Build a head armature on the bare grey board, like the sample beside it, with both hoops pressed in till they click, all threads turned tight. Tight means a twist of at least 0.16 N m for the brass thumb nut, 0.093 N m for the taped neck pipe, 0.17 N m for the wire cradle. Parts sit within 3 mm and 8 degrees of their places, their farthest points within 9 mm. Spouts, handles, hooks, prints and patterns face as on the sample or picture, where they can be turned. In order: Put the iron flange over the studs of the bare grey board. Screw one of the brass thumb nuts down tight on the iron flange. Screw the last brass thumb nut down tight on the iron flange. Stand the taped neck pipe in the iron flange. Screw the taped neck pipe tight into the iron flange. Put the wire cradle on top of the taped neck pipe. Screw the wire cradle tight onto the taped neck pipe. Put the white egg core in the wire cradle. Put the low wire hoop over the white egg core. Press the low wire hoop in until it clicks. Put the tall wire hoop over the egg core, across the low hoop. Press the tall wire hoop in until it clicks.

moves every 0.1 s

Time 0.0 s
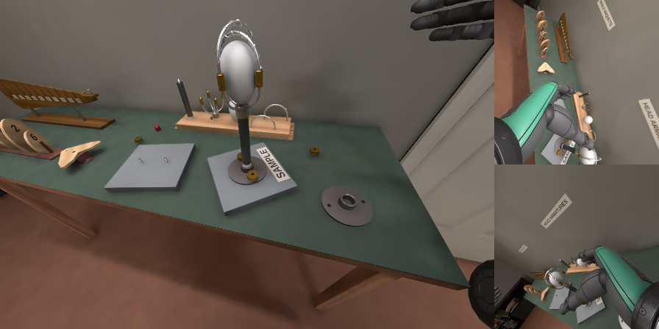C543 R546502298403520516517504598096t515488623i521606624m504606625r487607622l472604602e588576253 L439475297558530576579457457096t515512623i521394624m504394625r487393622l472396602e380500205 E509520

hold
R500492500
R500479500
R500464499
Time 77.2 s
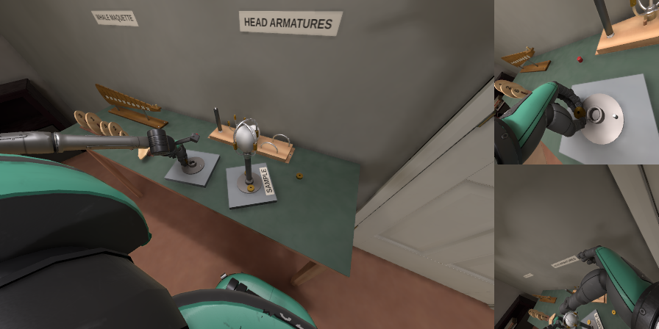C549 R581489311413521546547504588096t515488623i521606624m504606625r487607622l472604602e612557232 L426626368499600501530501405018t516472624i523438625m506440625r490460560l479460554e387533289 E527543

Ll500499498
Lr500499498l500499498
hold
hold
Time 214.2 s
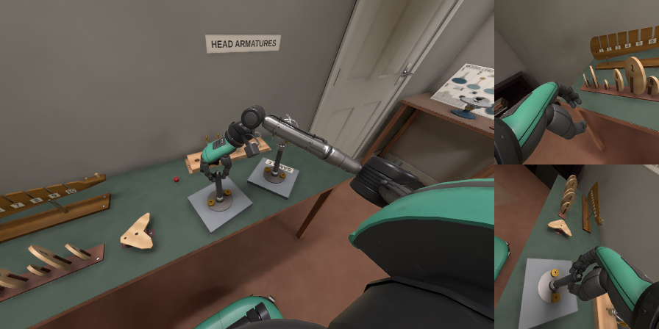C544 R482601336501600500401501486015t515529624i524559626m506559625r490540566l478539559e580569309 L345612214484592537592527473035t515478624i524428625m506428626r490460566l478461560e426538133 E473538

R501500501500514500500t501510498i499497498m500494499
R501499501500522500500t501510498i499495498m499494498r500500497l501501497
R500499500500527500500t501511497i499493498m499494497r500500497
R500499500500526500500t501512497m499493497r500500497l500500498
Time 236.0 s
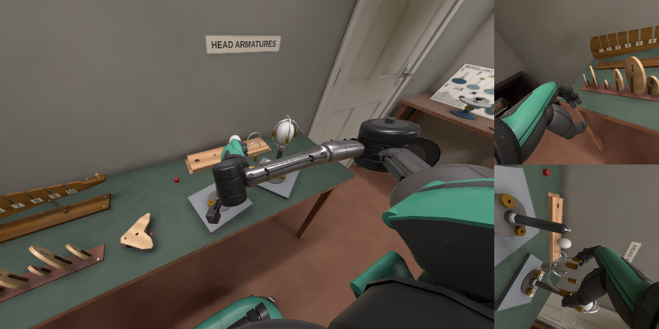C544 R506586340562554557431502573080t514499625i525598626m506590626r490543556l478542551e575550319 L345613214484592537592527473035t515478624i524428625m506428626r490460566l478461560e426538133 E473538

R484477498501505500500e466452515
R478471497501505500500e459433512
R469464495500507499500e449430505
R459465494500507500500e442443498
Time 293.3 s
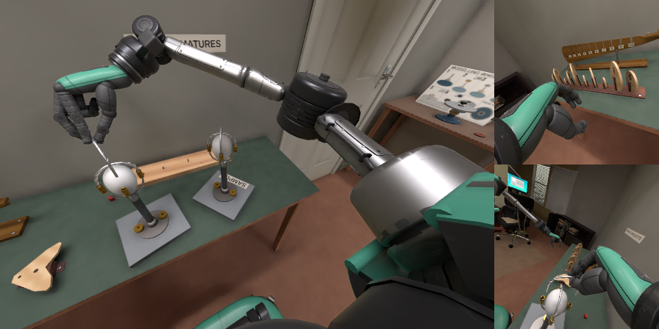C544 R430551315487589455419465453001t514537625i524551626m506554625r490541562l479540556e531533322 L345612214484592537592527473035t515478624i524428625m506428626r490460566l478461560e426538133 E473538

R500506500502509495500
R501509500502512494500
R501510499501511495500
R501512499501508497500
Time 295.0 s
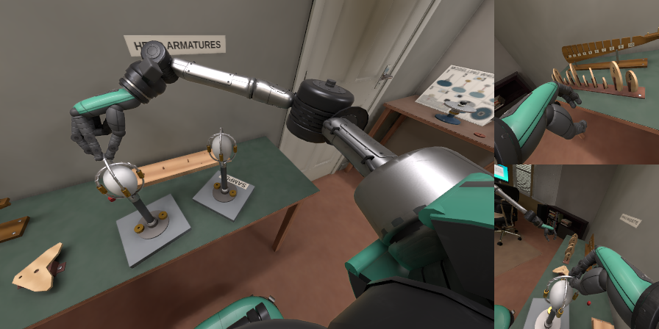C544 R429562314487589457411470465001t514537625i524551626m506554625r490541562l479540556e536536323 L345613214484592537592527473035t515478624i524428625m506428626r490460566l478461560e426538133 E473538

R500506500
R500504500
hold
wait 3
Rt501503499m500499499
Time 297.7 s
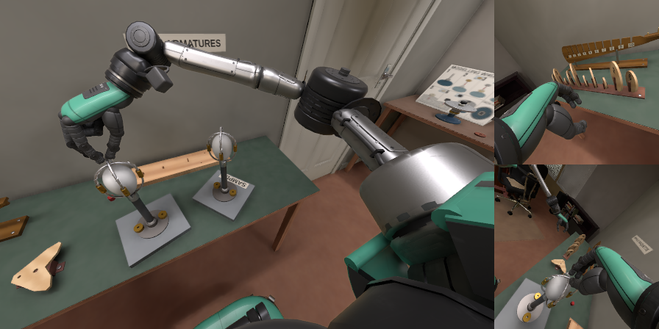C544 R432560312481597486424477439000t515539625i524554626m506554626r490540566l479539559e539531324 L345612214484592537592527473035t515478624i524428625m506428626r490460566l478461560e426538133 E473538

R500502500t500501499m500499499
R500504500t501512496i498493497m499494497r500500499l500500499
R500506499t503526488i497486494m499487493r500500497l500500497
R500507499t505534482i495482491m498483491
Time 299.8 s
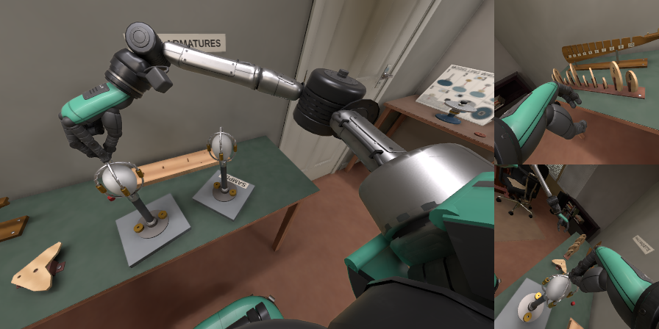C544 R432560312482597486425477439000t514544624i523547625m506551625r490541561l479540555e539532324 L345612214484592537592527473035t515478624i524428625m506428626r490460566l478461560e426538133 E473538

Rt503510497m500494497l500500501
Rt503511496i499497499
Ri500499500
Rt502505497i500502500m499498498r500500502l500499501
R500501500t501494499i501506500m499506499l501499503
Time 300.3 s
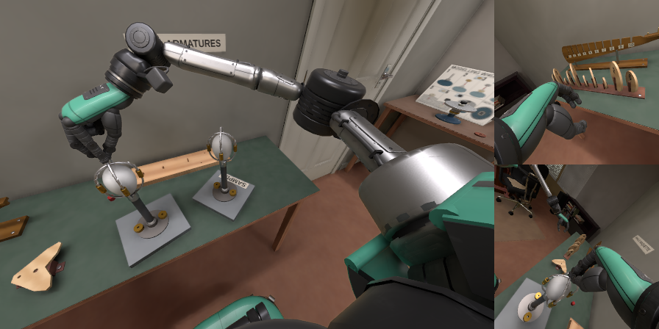C544 R432560312482597485425477439000t514545623i524549625m506552626r490541561l478540556e539532324 L345612214484592537592527473035t515478624i524428625m506428626r490460566l478461560e426538133 E473538

Rt500486501i501513501m500511500r500501503l501499503
R500502500t501486501i502512500r500500502
R499503499i500510500r500500502l500500502
R499506499t500497500
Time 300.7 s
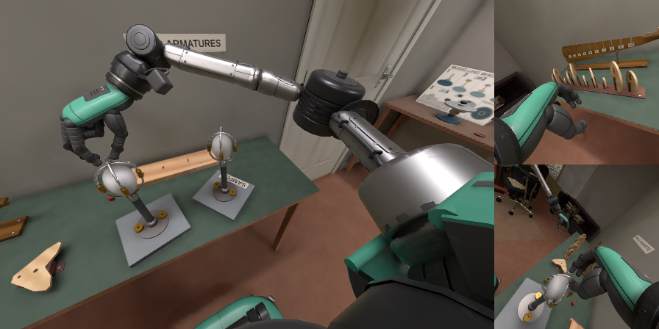C544 R432561312482597485425477439015t515532624i525561626m506562626r490541564l479539559e539532324 L345612214484592537592527473035t515478624i524428625m506428626r490460566l478461560e426538133 E473538

R499506499i499501500r500499502
R500504500
R500502500t500500501m500499500
hold
hold
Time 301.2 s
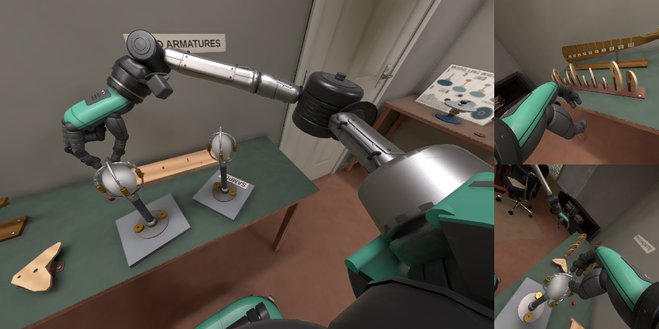C544 R432563312482597486425477439015t515532624i524562626m506562626r490540566l479539560e538533324 L345612214484592537592527473035t515478624i524428625m506428626r490460566l478461560e426538133 E473538

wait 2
R500503500t500505500i500494500m500494500
hold
Ri499494500m500494500
Rt500506500i499493500m500494500
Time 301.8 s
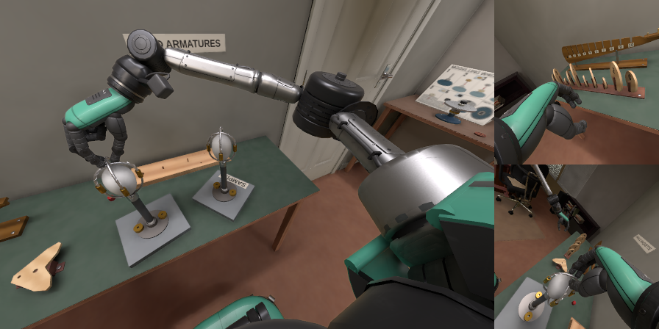C544 R432563312482597486424477439007t515534625i524557626m506556626r490540566l479539560e538533324 L345612214484592537592527473035t515478624i524428625m506428626r490460566l478461560e425538133 E473538

R498503499i500494499m500498499
Rt500507499i500498499m500499499
Rt500505499i500496499m500497499
R499503500t501506498i499496499m500496499r500500498l500500499
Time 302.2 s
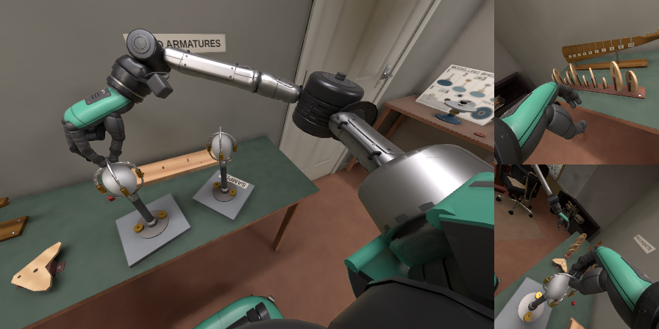C544 R432562312482597486424477439004t515536626i524554626m506555626r490540566l479539560e538533324 L345612214484592537592527473035t515478624i524428625m506428626r490460566l478461560e426538133 E473538

Rl500500498
R499501500r500500497
R500500500r499501498l500500498
Rt500505499
R500500500
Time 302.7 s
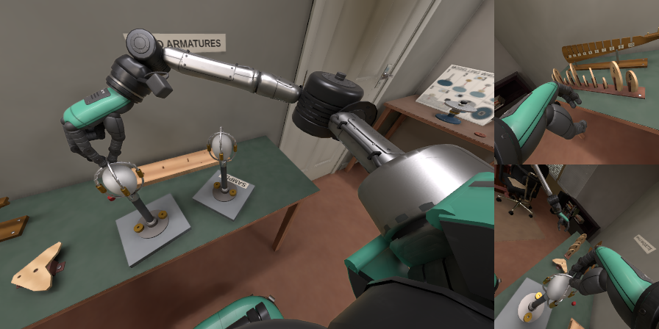C544 R432562312482597485425477439000t515537625i524552626m506553626r490541563l478539557e538533324 L345612214484592537592527473035t515478624i524428625m506428626r490460566l478461560e426538133 E473538

hold
hold
R500500500
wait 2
Rt500502499i500499499m500499499e500496500
R500498500500501500500t501500500i500499500m500499500
R500489500t500499500i500501500m500501500
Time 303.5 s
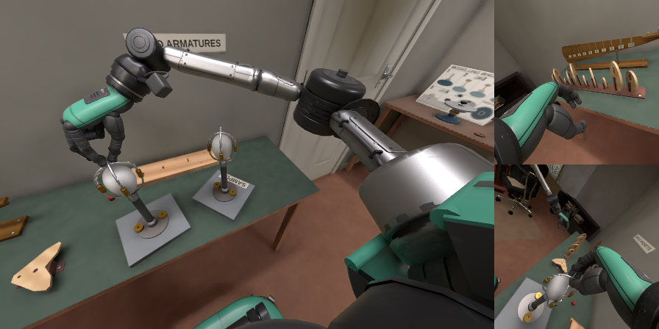C544 R432562312482597486424477439001t515536625i524553626m507553626r490541563l478539557e539532324 L345612214484592537592527473035t515478624i524428625m506428626r490460566l478461560e426538133 E473538

R502478501500500501500t500498500i500502500m500502500
R510468504497499504500t500497500i500505500m500505500
R521466509494499508500t500493500i500510500m500509500r500500502l500500501
R534473515491500510500t500489500i500514500m500513500l500500502e535508504
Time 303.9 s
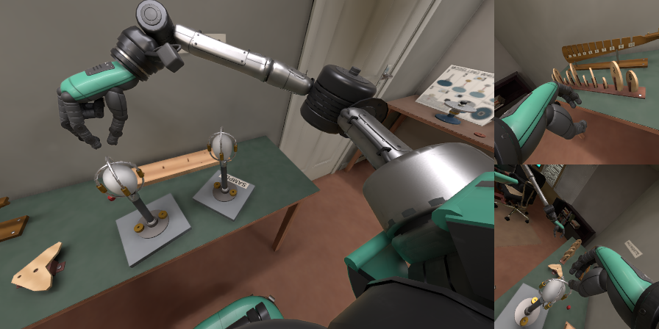C544 R437550314475595481427469440012t515532625i524559626m507559625r490541564l478539558e543531324 L345612214484592537592527473035t515478624i524428625m506428626r490460566l478461560e426538133 E473538

R541482519491500511500t500485499i500516500m500516500e543513502
R537489517492500510500t500483499i500517500m500517500r500500502e538514500
R527492511494500507500t500489500i500512500m500513500l501500501
R513496505496500503500t500494500
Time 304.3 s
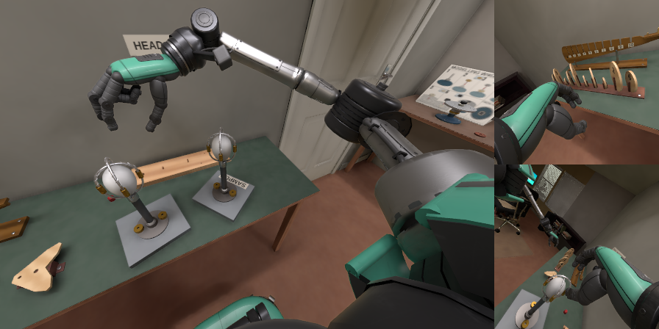C544 R449545319464589472431454444048t515515625i524578626m507578625r490541566l478539559e557536324 L345612214484592537592527473035t515478624i524428625m506428626r490460566l478461560e425538133 E473538

hold
R500500500500499500500
R500500500
hold
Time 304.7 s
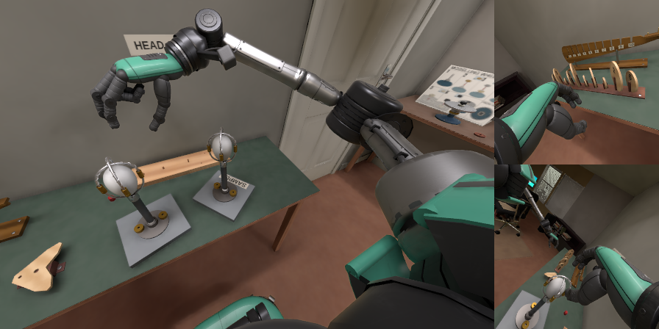C544 R450545320464589471432453444050t515514625i524579626m507580625r490541566l479539560e558537324 L345612214484592537592527473035t515478624i524428625m506428626r490460566l478461560e426538133 E473538

hold
hold
hold
hold
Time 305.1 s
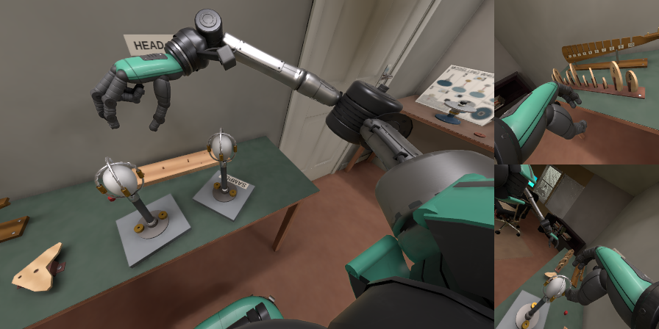C544 R450545320464589471431454444050t515514625i524579626m507580625r490541566l479539560e558537324 L345612214484592537592527473035t515478624i524428625m506428626r490460566l478461560e426538133 E473538

hold
hold
hold
hold
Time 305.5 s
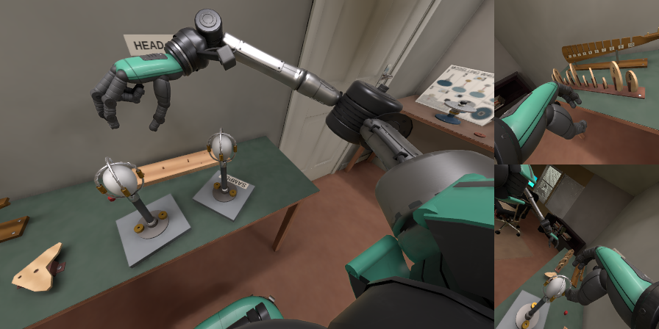C544 R450545320464589471431454444050t515514625i524579626m507580625r490541566l479539560e558537324 L345612214484592537592527473035t515478624i524428625m506428626r490460566l478461560e426538133 E473538

done
